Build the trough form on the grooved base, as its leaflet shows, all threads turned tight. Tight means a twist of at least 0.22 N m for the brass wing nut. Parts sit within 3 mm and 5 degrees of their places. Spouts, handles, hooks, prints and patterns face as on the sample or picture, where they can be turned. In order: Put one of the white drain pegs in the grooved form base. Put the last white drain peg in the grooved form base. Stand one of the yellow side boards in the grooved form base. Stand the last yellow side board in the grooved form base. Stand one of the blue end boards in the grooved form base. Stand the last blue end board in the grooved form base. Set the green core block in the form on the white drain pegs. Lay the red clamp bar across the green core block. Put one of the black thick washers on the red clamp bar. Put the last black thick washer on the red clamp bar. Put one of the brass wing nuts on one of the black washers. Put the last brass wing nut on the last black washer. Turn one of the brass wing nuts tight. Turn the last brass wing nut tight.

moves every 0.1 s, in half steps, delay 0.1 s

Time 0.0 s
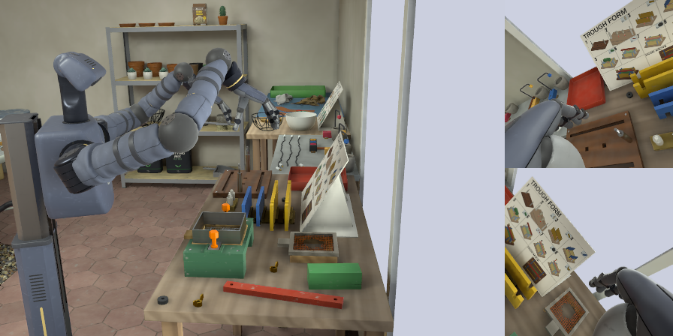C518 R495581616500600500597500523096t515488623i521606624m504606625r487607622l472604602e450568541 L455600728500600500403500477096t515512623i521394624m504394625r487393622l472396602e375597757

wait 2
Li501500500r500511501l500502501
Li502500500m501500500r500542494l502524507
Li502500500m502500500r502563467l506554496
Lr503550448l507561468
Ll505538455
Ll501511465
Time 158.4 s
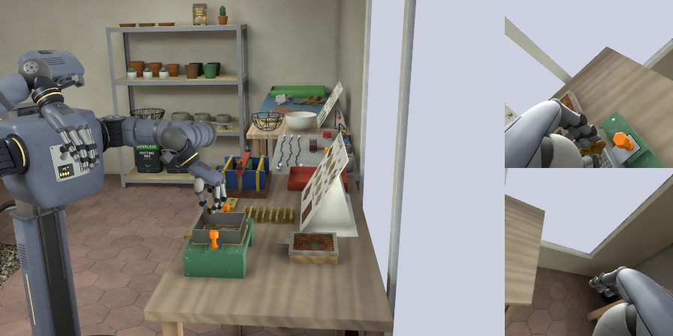C518 R392581531500600500582500442096t515488623i521606624m504606625r487607622l472604602e309572513 L463631583500600499402500521009t515467625i525443626m506443625r490457556l478459551e451597667

L513482609502484501500
L513482609502484501500e502484592
L511486610502482501500e496474598
L511488610502482501500e490480596
L511490610502484501500
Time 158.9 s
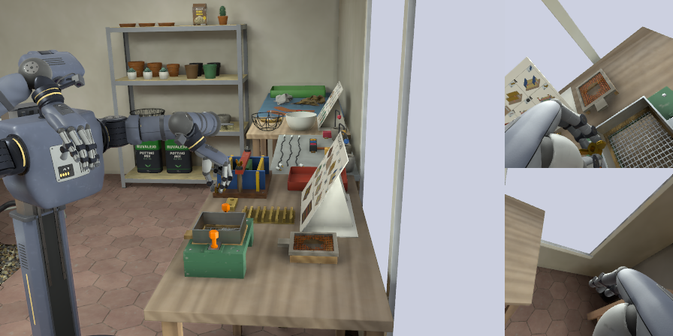C518 R392581531500600500582500442096t515488623i521606624m504606625r487607622l472604602e309573513 L466626612500600500400500505009t515467625i525443626m506443625r490457556l478459551e452593692

L513492609502484501500
L514492610500484500500
L513494609500482500500
L511496610502482501500
L511496610502484501500
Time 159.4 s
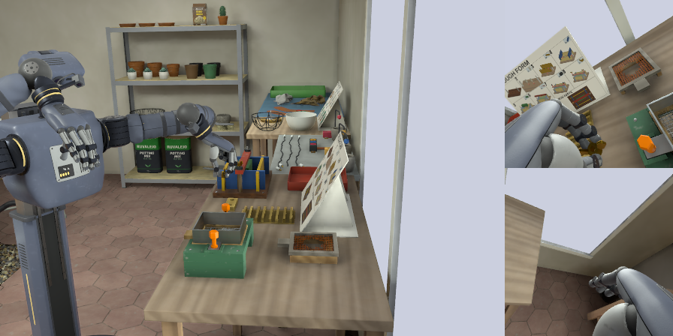C518 R392581531500600500582500442096t515488623i521606624m504606625r487607622l472604602e309573513 L469624642500600499401500490009t515467625i525443626m506443625r490457556l478459551e445594718

L513498609500484500500
L513498609500484500500
L513500609502484501500
L513500609502484501500
L513502609501482498500
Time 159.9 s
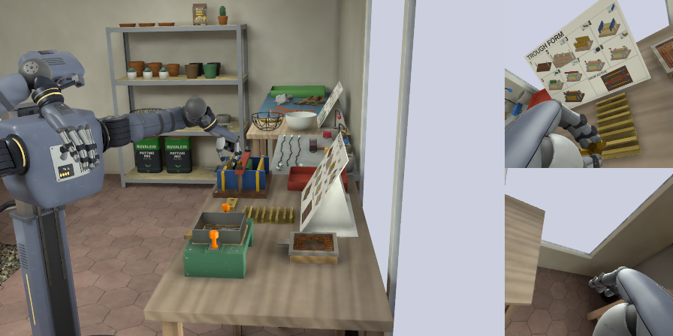C518 R392581531500600500582500442096t515488623i521606624m504606625r487607622l472604602e309573513 L472624671500600500403499475009t515467625i525443626m506443625r490457556l478459551e429596742

L513502609501482498500
L513504609500484500500
L511504610500484500500
L511506610500484500500e433506537
L513506609500482500500e437510530
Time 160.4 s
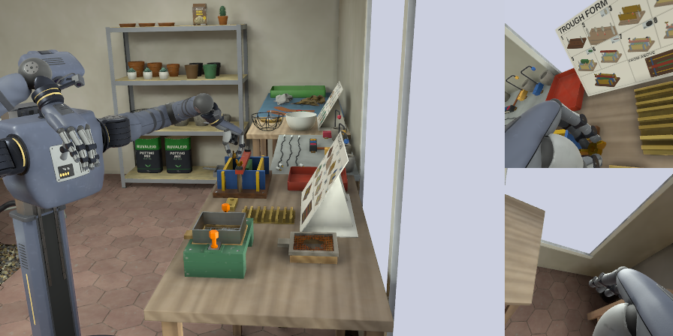C518 R392581531500600500582500442096t515488623i521606624m504606625r487607622l472604602e309573513 L475625701500600500408500460009t515467625i525443626m506443625r490457556l478459551e408596757

L513506609500482500500
L513508609503484499500
L511510608503484499500
L511510608501484498500
L513510609500484500500e467504510
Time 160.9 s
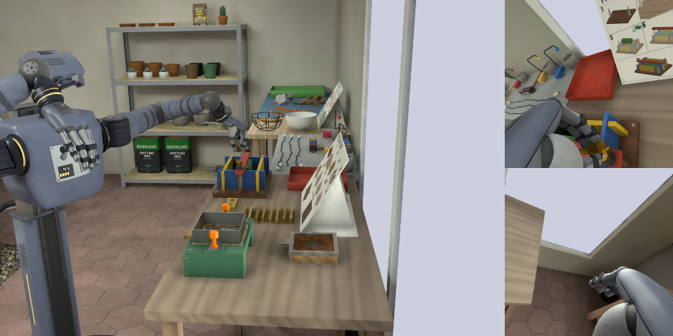C518 R392581531500600500582500442096t515488623i521606624m504606625r487607622l472604602e309573513 L478627731500600500416500446009t515467625i525443626m506443625r490457556l478459551e393597763

L513510609500482500500e474506507
L514512607501482498500t505484494i497511496e480504506
L511514608501484498500e483502503
L511512608501484498500e491500503
L511514608500484500500e500502500
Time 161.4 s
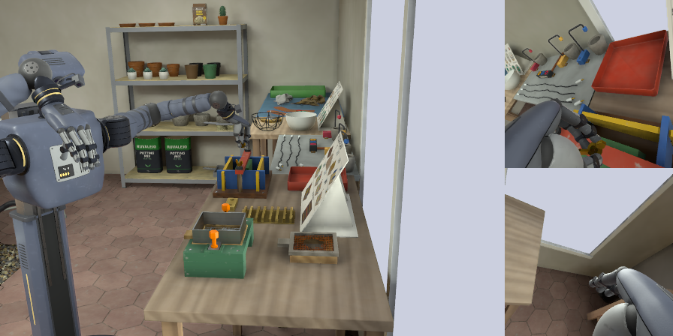C518 R392581531500600500582500442096t515488623i521606624m504606625r487607622l472604602e309573513 L481630760500600500425500434009t516467624i525443626m506443625r490457556l478459551e386598765

L512516606500484500500
L512518606503484499500t502484495
L513520604503484499500
L513522597501484498500
L509520578501488498500
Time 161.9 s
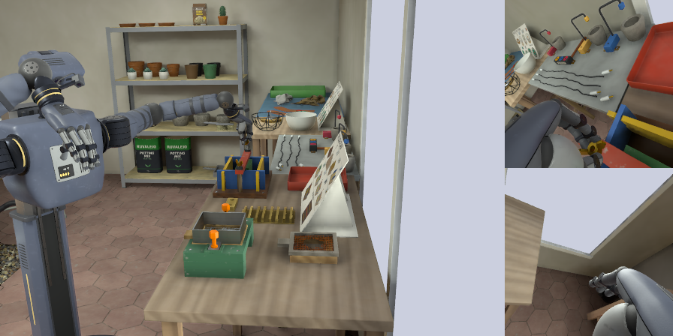C518 R392581531500600500582500442096t515488623i521606624m504606625r487607622l472604602e309573513 L484635790499600500436499423009t516466624i525443626m506443625r490457556l478459551e388597764

L507518552503492499500
L502512525
L503504507501498498500t501486496i498509497m500505497
Lt501489497i498508497m500504498
L499498497500500500500
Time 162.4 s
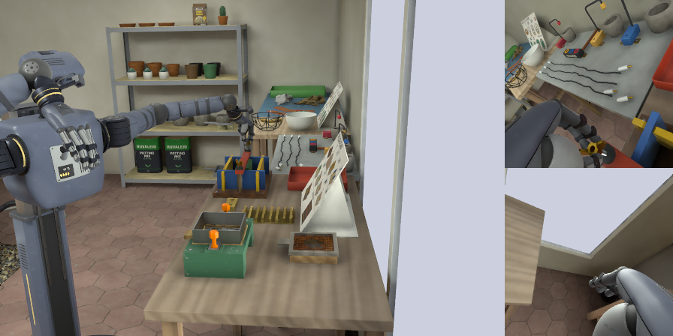C518 R392581531500600500582500442096t515488623i521606624m504606625r487607622l472604602e309573513 L485639802500600500441500419009t516467624i525443626m506443625r490457556l478459551e392597763

hold
hold
L501502498499500497500
L501504498499500494500
L498506499
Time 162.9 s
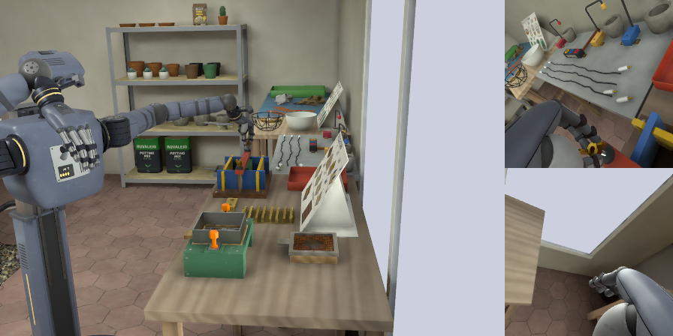C518 R392581531500600500582500442096t515488623i521606624m504606625r487607622l472604602e309573513 L485639802501600500441500419009t515467625i525444626m506443625r490457556l478459551e392598764

L498508499499500497500
L500510500
L500508500
L500506500t501487496m500505498
hold
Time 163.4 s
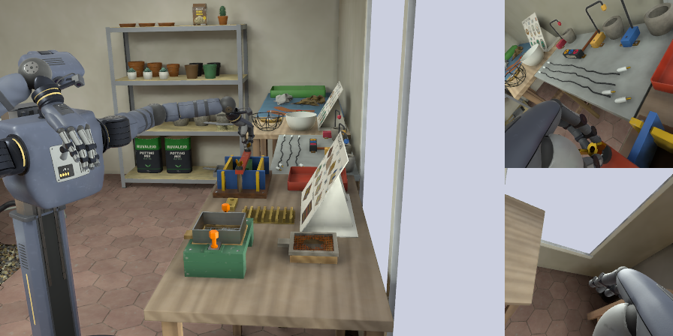C518 R392581531500600500582500442096t515488623i521606624m504606625r487607622l472604602e309573513 L485641802503600500441502419009t515467625i525444626m506443625r490457556l478459551e390598764

hold
hold
hold
L501504498501500503500
L501508498502502504500
